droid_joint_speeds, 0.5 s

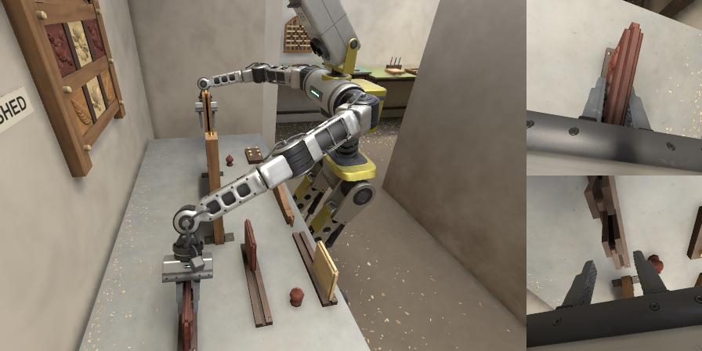R joints 84 58 -97 55 109 -80 -97, 501 -453 160, 0 25 -97, -100 -1 0, 50. L joints 78 32 -117 25 86 -60 -84, 587 523 91, 9 47 -88, 99 1 11, 23. Torso joints 385. Base. Camera 509 929 695, -19 -83 -53, -98 21 3

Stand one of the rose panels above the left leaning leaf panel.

[-0.01, 0.00, 0.01, 0.01, 0.00, 0.01, 0.00, 0.55, 0.58, 0.23, -0.24, 0.79, -0.05, -0.25, 0.32, 1.00, 0.005, 0.000, 0.000, 0.000]
